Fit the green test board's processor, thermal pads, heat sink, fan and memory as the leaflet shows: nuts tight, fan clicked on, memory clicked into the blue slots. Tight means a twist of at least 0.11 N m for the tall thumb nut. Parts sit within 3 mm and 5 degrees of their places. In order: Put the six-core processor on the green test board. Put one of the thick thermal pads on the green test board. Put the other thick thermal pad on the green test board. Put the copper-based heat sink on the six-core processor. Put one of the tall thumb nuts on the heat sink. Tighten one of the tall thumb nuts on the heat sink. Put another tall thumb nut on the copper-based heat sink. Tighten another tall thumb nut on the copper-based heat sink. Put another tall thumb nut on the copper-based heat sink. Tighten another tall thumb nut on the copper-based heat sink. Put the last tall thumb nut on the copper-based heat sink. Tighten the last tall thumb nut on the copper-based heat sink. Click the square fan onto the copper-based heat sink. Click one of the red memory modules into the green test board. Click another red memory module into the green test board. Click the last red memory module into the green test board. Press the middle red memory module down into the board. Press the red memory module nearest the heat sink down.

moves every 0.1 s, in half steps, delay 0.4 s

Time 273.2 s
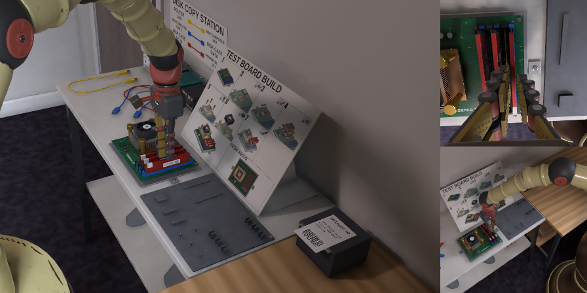C533 R476689531501600499552498415010e450553453

R462420480500500502540
R467432483500500502540
R478452487500500502540
R485468491500500500533
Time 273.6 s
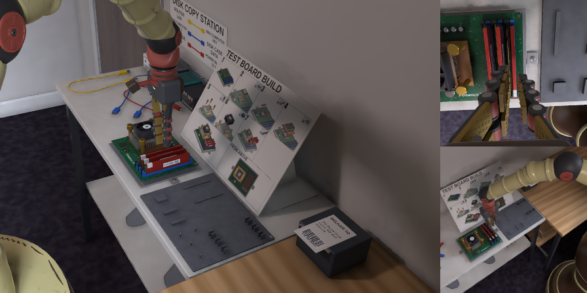C533 R474678530501600499552499415010e448545449

R492484494
hold
hold
hold
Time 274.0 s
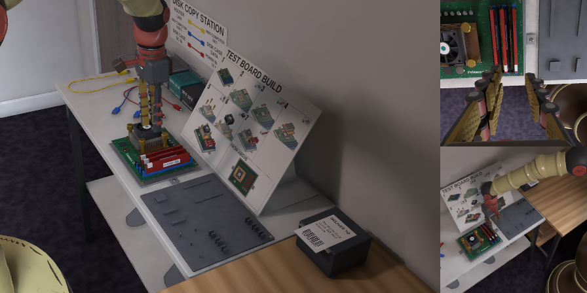C533 R467664527500600501553500415035e444535443

hold
hold
R502508501500500500460
R508524508500500500460
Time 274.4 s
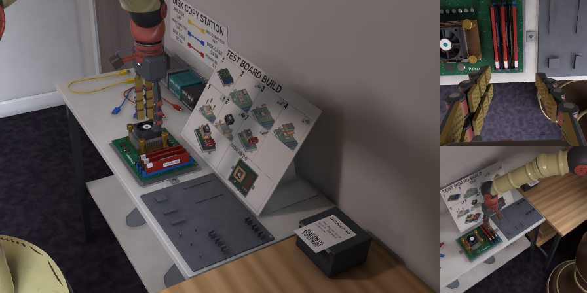C533 R466663527500600500553500415060e443533442

R514548517500500500460
R518564522
R518572524
R518568522502500500460
R517564518502500500460
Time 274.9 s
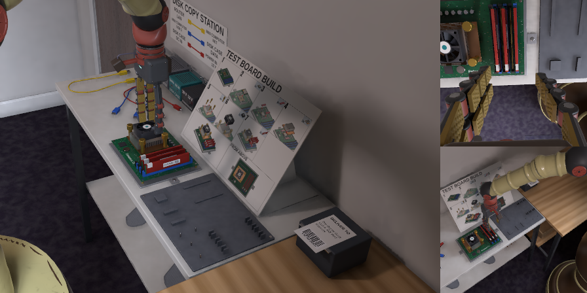C533 R468666528500600500553500415060e444535444

R514560515502500500460
R509546510502500500467
R505530505
R502510500
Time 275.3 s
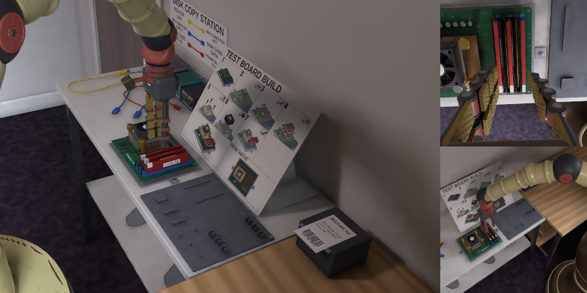C533 R471681534500600499552499415038e447547451

hold
hold
hold
R500498498
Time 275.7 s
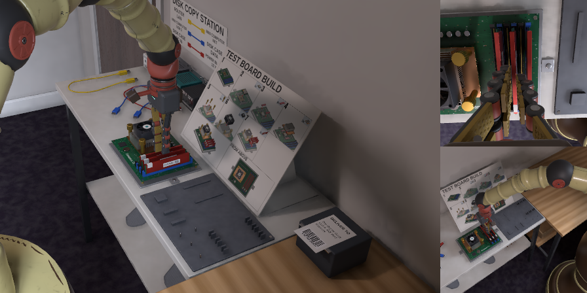C533 R473690536500600499552500415002e449556455

hold
hold
R499498496
R499502496
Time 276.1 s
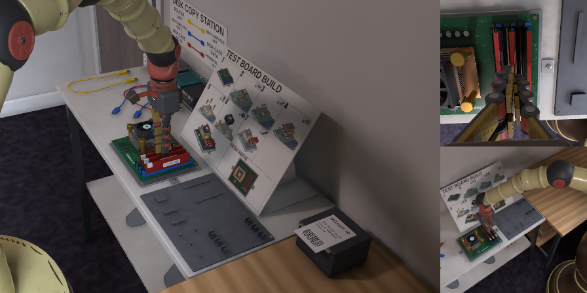C533 R473690536500600500552500415000e449556455

R499506496
R500508498
R500508498
R500506498
R499496496
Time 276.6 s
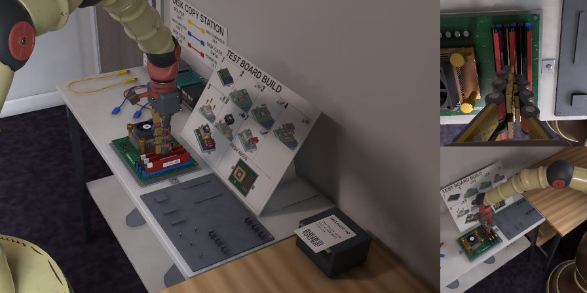C533 R473691536500600500552500415000e449556456

hold
R501496496
hold
hold
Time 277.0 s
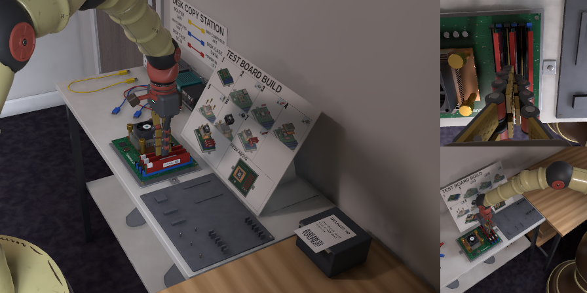C533 R473692536500600500552500415000e449558456

hold
R500498498
R500500498
R501500496
hold
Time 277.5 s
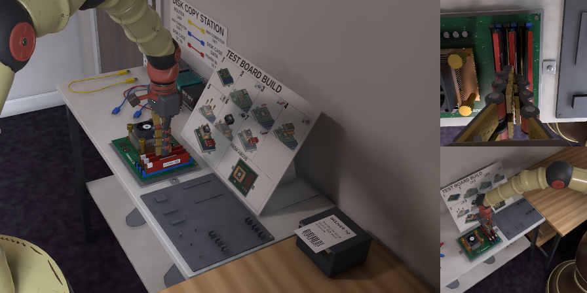C533 R473692536500600500552500415000e449557456

R502500493
R502500493
hold
hold
R501490496
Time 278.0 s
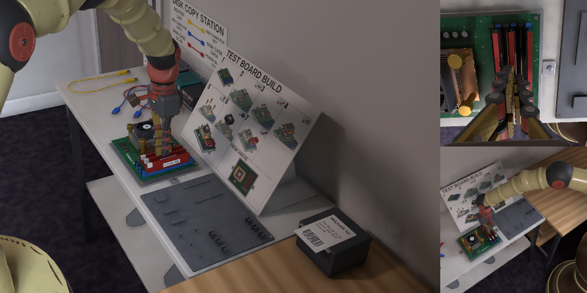C533 R473692536500600500552500415000e449557456

R501480496
R500478498
hold
R499494496
